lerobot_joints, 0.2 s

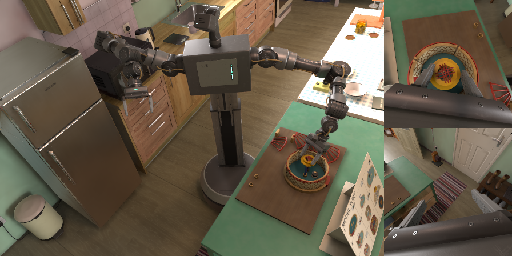R joints 5 118 23 143 -52 -4 -46, 444 -386 537, 76 14 -64, 35 -91 21, 110. L joints 19 75 -34 101 -51 5 -133, 456 435 161, 35 -45 -82, -83 -56 -5, 64. Torso joints 899. Base. Camera 1461 110 1437, -69 -17 -70, -9 98 -15
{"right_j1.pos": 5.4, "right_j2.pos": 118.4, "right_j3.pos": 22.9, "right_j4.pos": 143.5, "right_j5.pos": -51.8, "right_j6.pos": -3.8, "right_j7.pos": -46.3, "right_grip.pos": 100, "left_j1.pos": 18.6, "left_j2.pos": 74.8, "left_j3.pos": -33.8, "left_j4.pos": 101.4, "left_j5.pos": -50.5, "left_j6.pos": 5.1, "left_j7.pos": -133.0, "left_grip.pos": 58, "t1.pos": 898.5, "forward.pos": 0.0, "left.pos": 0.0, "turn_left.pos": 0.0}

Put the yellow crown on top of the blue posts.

{"right_j1.pos": 5.1, "right_j2.pos": 118.7, "right_j3.pos": 23.0, "right_j4.pos": 143.4, "right_j5.pos": -51.6, "right_j6.pos": -4.0, "right_j7.pos": -46.2, "right_grip.pos": 100, "left_j1.pos": 18.7, "left_j2.pos": 73.9, "left_j3.pos": -34.3, "left_j4.pos": 100.1, "left_j5.pos": -50.7, "left_j6.pos": 5.0, "left_j7.pos": -134.3, "left_grip.pos": 49, "t1.pos": 898.3, "forward.pos": -0.1, "left.pos": 0.0, "turn_left.pos": 0.0}
